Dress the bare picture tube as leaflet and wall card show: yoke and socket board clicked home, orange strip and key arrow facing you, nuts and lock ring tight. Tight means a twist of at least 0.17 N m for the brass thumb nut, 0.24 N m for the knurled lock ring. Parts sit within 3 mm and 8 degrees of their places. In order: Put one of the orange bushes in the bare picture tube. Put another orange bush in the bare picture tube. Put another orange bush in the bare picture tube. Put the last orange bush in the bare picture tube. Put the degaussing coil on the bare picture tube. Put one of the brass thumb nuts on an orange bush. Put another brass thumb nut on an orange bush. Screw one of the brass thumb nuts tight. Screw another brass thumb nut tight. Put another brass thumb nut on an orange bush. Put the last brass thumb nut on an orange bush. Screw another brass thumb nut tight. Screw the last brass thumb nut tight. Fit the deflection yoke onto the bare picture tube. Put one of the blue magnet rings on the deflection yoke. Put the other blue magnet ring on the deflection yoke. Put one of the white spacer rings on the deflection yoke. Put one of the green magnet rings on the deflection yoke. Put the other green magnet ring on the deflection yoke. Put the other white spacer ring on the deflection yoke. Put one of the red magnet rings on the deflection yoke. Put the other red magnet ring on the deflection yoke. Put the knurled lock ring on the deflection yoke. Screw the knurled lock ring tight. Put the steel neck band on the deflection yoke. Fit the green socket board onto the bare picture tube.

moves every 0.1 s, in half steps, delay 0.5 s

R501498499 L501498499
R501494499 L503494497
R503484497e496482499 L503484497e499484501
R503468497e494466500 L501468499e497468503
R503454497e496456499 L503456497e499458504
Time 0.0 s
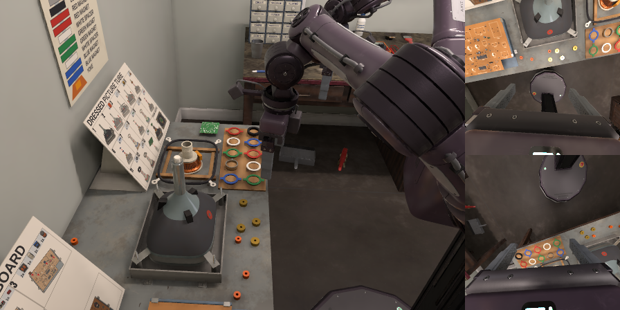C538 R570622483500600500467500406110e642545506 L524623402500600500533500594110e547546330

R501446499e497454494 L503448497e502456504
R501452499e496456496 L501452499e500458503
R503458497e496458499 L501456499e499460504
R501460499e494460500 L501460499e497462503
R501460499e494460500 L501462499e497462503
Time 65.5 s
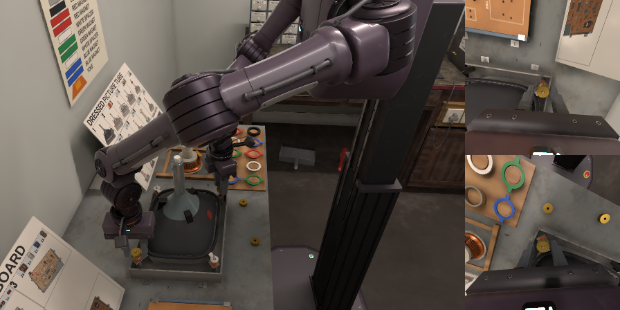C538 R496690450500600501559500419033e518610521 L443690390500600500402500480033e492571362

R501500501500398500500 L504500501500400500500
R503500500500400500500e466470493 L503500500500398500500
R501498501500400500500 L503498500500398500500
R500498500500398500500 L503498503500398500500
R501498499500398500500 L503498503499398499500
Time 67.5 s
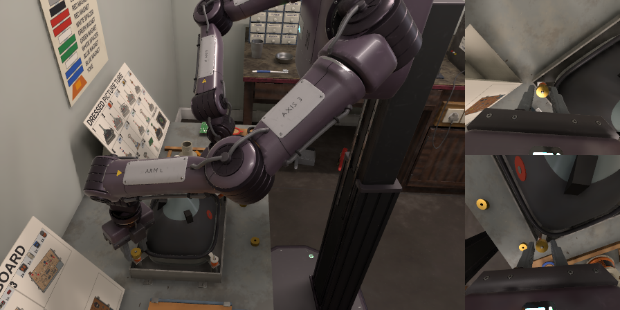C538 R496690450500600501404500528033e490581512 L443690390500600501563500578033e507594359

R503500500500490500500 L503498500
hold
R503498503500502500484 L501498501500500500484
hold
L503496503
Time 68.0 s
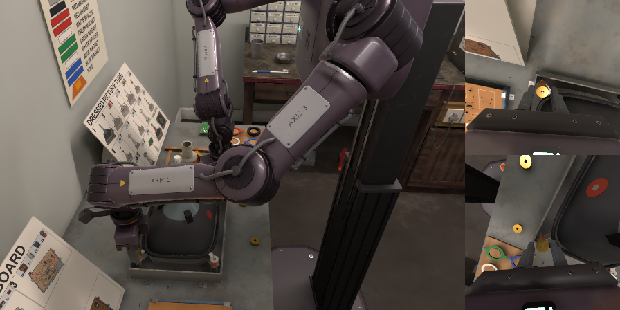C538 R496690450500600500416500446033e486572505 L443690390501600500483500599033e510599362

hold
R501500501
hold
hold
L501498501500500503492
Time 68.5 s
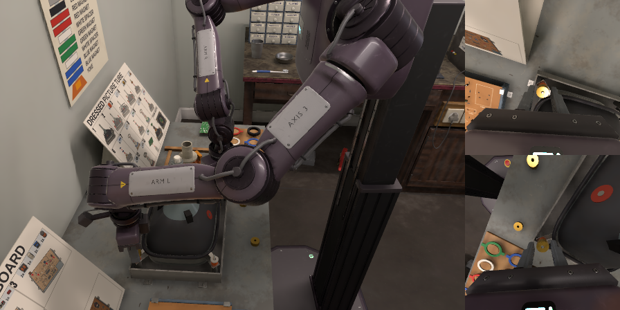C538 R496690450500600501416500445033e486572505 L443690390501600500481500598033e510599362

hold
L501498501500500500500
R501498501500500500492
hold
hold
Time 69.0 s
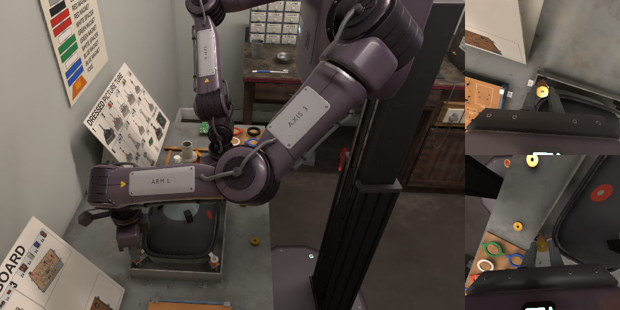C538 R496690450500600501416500445023e486572505 L443690390501600500481500598023e510599362

R501498501500522500500 L501498501500524500500
R501498501500550500500 L501498501500550500500
R501498501499574501500 L501498501500574500500
R501498501499592501500 L501498501501594501500
R500498500500600500500 L503498503501602501500
R500498500500602500500 L503498503500602503500e479476496
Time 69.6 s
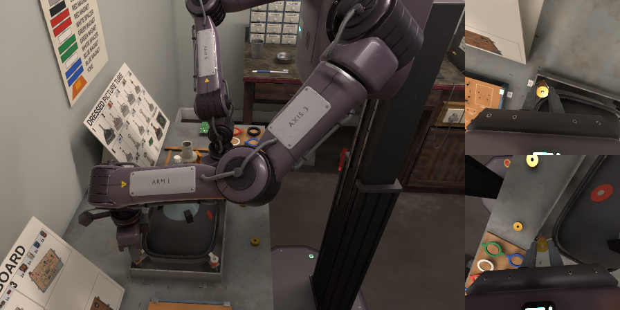C538 R496690450500600501415500447022e486573506 L443690390500600500484500599022e510599362

R500498500499602501500 L503498503499602501500
R500498500499600501500 L503498503500602500500
R500498500499600501500 L503498503500602500500
R500498500500602503500 L503498503500602500500
R499498501501602501500 L503498503501602501500
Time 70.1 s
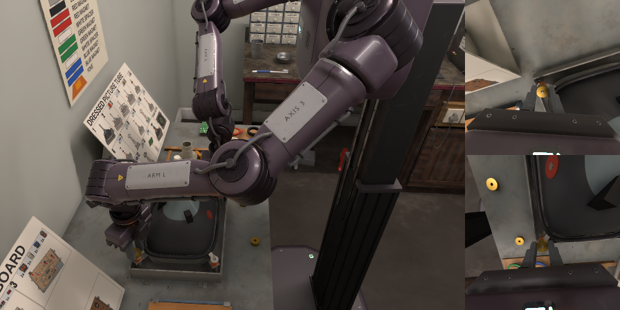C538 R496690450500600501403500525022e490582513 L443690390500600500561499580022e506594359

R499498501500600500500 L503498503501602501500
R499498501499600501500 L503498503501602501500
R499498501500602503500e520522508 L504498501500602503500
R500498503500602503500 L504498501500602503500
R500498503500600503500 L504498501500600500500
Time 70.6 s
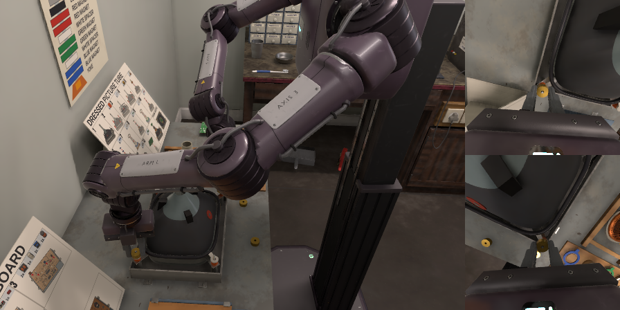C538 R496690450500600500458500591022e496589517 L443690390500600500600500503022e503589359

R500498503500600500500 L504498501500602500500
R500498503500602500500 L504498501500602500500
R500498503501602501500 L504498501500600500500
R500498503501600501500 L504498501500602500500
R500498503501600501500 L504496501501602501500
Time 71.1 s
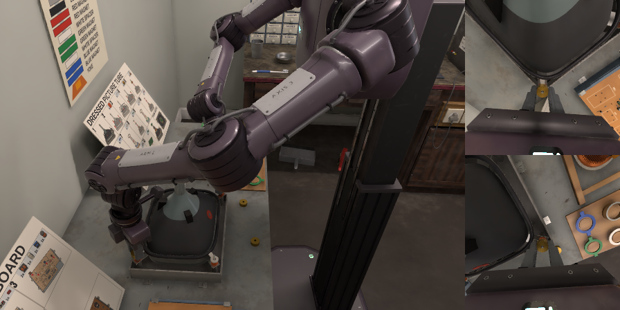C538 R496690450500600500559500581022e504599521 L444690390500600500550500413022e499583358

R500498503501600501500 L504496501501602501500
R502498504500602503500 L504496501500602500500e481474518
R502498504500602503500e524518498 L504496501500600500500
R503498503500600500500 L504496501499600501500
R503498503500598500500 L504496501499598501500
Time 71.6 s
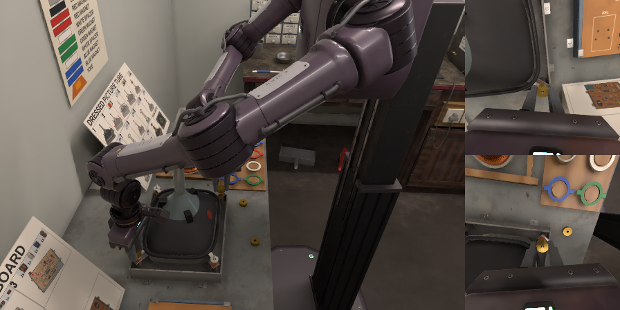C538 R496691450500600500600500496022e512606521 L444690390500600500456500410022e496577359

R503498503500582500500 L504496501500582500500
R503498503500560500511 L504496501500562500511
R503498503500532500500 L504496501500534500500
hold
hold
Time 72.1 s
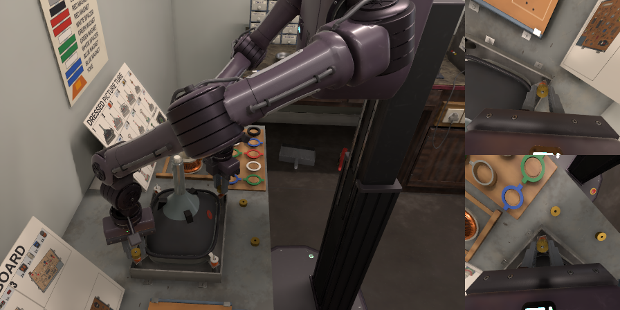C538 R496691450500600500553500415022e520612520 L443690390500600501401500486022e492570362

hold
hold
R501498499500496500500 L500500500500496500500
R501498499500476500500 L500498500500476500500
R503498500500452500500 L501498501499452501500
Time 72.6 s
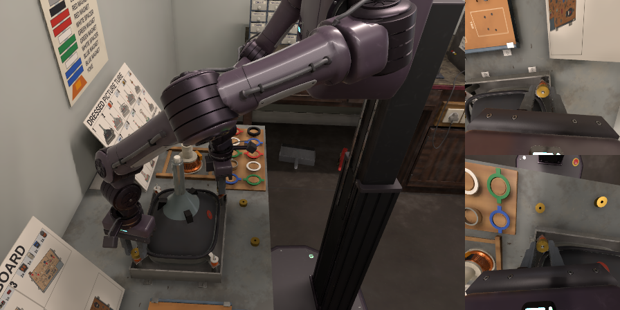C538 R496691450500600500518500402031e523614520 L444690390500600501403500524033e491568363

R501498501500426500500 L503498500499426501500
R501500501500408500500 L504498501500408500500
R501500501500400500500 L503498500500400500500
R501498501500400500500 L503498500500398500500
R501498501500400500500e462472503 L503498500500398500500
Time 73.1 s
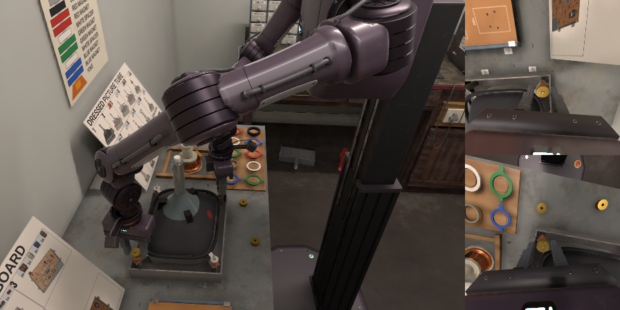C538 R496690450500600500531500405033e521613520 L444690390500600501401500511033e492569363

R501498501500398500500 L501498501499398499500
R501498501500398500500 L503498503499398499500
R501498501499400499500 L503498503500400500500
R501498501500400500500 L503498500500400500500
R501498501500398500500 L503498500500398500500
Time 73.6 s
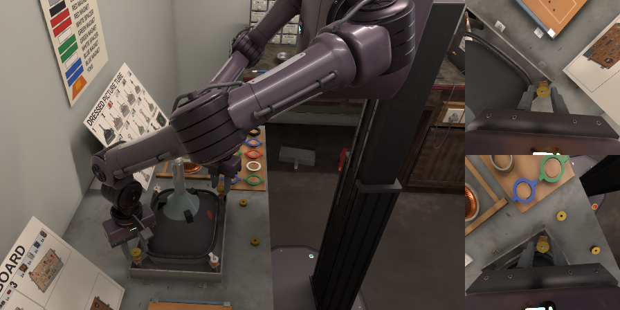C538 R496690450500600501594500465033e513606521 L444690390500600500430500429033e495576359

R501498499500398500500 L503498503500398500500
R501498499500400500500 L501498501500398500500
R503498500500400500500 L501498501499398499500
R503500500500400500500e471466487 L504498501499400499500
R501500501500400500500 L504498504500400500500
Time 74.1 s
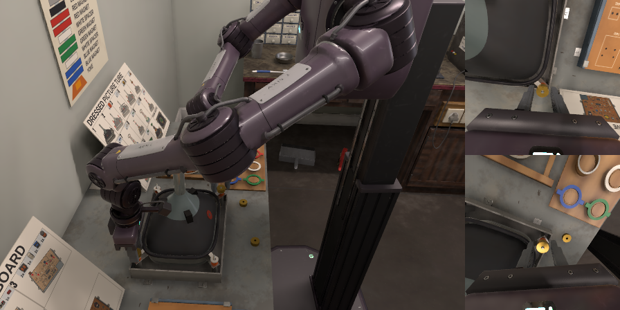C538 R496690450500600500581500558033e505599521 L444690390500600500520500402033e499582358

R501498501500400500500 L501498501500398500500
R503498500500398500500 L501498501500398500500
R501498501500398500500 L501498501500400500500
R501498501501400499500 L503498500499400499500
R503498500501400499500 L503498500499398499500
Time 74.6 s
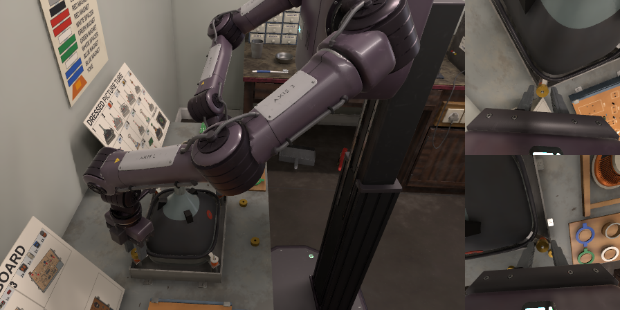C538 R495691450499600500498500600033e497591518 L444690391500600500593500462033e503588358

R501498501499400499500 L501498501500398500500e505514510
R501498501499398499500 L503498503500398500500
R503498503500398500500 L501498501500398500500
R504498501500402500500 L504500501500402500500
R501500501500420500500 L503498500500418500500
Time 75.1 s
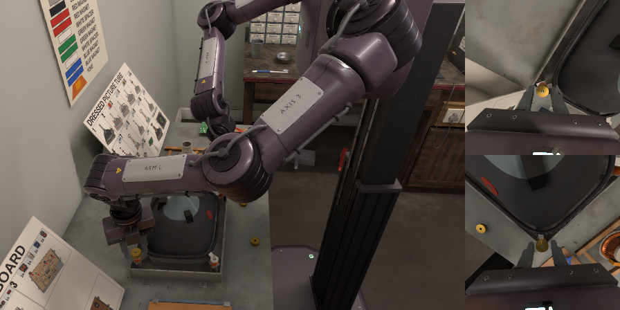C538 R496690450500600501416499554033e491583513 L444690390500600500583500556033e506594360

R501500501500440500500 L501496501500440500500
R501498501500466500500 L503498503500468500500
L503498503500490500500
hold
R503500503500502500483 L501498501500500500483
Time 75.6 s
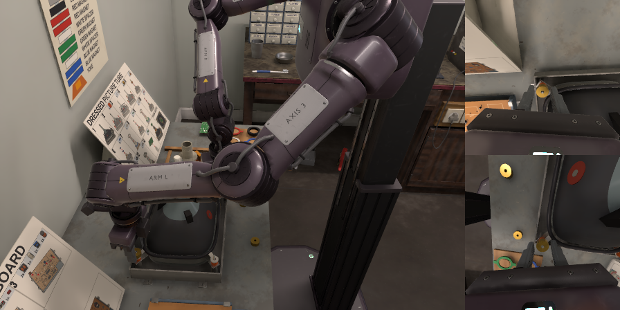C538 R496690450500600500407500464033e486574507 L444690390500600501502499600033e510598361

hold
hold
hold
hold
hold
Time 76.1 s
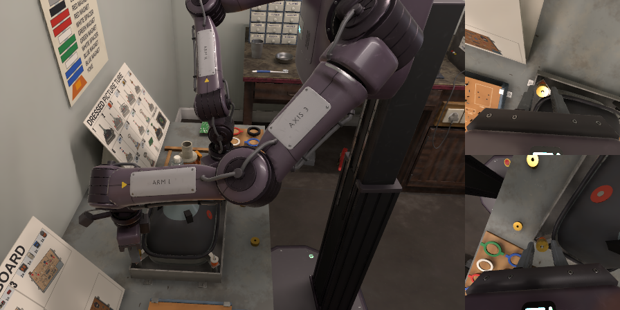C538 R496690450500600501417500445033e486573506 L444690390500600501481499598033e510599361

hold
hold
R501498501500524500490 L501496501499524501490
R501498501500550500500 L501496501499552501500
R503498500499574501500 L503496503499576501500
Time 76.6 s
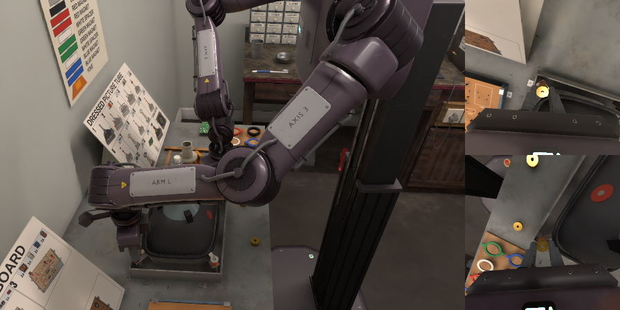C538 R496690450500600501416500445024e486573506 L443690390500600501481499598024e510599362

R501498501499592501500 L503496503499592501500
R500498500499600501500 L503496503500600500500
R500498500499600501500 L503496503500602500500
R500498500499602501500 L503496503500602500500
R500498500499602501500 L503496503500602500500e480474501
R500498500499600501500 L503496503501602501500
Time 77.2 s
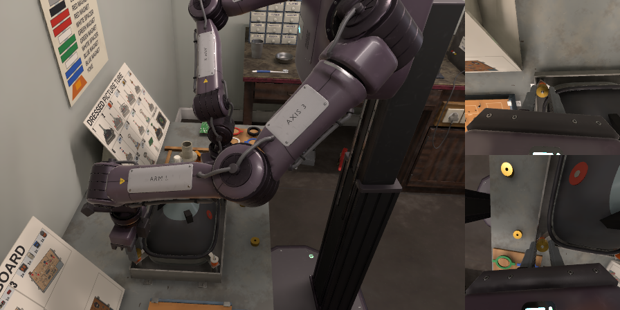C538 R496690450500600501400500496024e488578510 L443690390500600500535500594024e508597360

R500498500499600501500e517524514 L503496503501602501500
R500498500499602501500 L503496503499602501500
R499498501499602501500 L503496503500600503500
R499498501500600503500 L503496503501600501500
R499498501501600501500 L503496503500602500500
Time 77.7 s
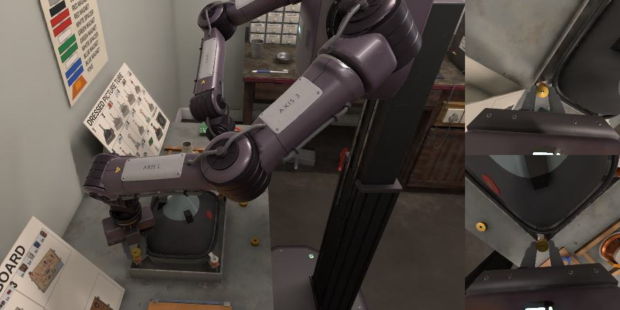C538 R496690450500600501440500580024e494588516 L443690390500600500597499523024e504591359

R500498503500602500500 L504496501500602500500
R500498503499602501500 L504496501501602501500
R500498503500602503500 L504496501501602501500
R500498503501600501500 L504496501501602501500
R500498503500600500500 L504496501500602500500
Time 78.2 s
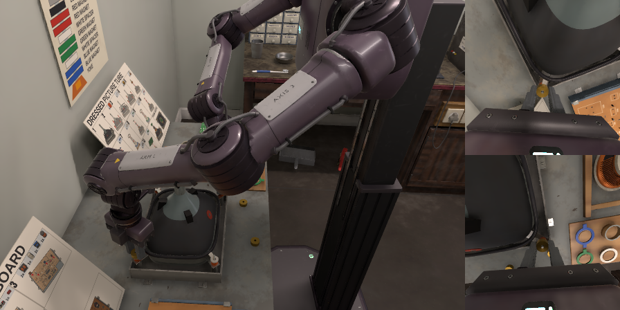C538 R496691450500600500533500594024e501596520 L443690390500600500573500432024e501585359

R500498503500602500500 L504496501500602500500
R500498503501602501500 L504496501500602500500e483472512
R500498503501600501500e521518498 L504496501500602500500
R502498504499600501500 L504496501500602500500
R503498503500600503500 L504496501500600500500
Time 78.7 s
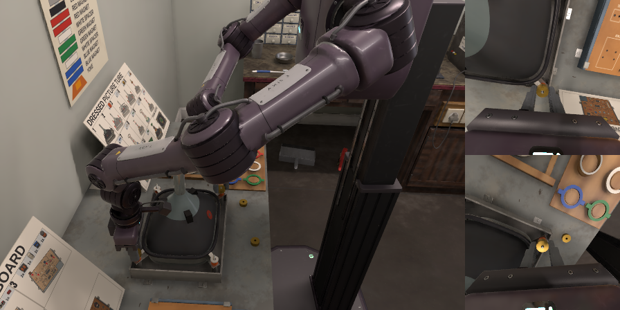C538 R496691450500600500594500535024e507602521 L444691390500600500494500400024e498581358

R503498503501602501500 L504496501501600501500
R503498503500598500500 L504496501501598501500
R503498503500580500500 L504494501499582501500
R503498503500560500510 L504494501499562501510
R503498503500534500509 L504494501500534500509
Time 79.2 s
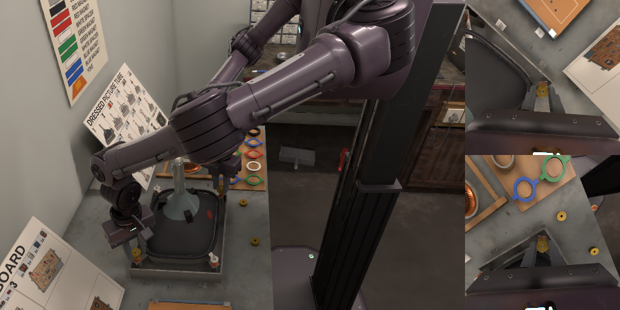C538 R496691450500600500575500434024e517610521 L443691390500600500409500458024e493573361

hold
hold
hold
hold
R501498499500496500500 L501500501500496500500
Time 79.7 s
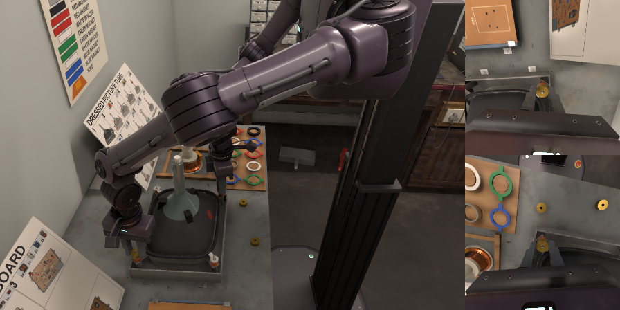C538 R496691450500600500520500402024e523614520 L443691390500600501403500523024e491568363

R501498499500476500500 L501500501500476500500
R503498500500450500500 L501498501499452501500
R501498501500426500500 L501498499499426501500
R501498501500408500500e462474505 L503498500500408500500
R501500501500400500500 L503498500500400500500
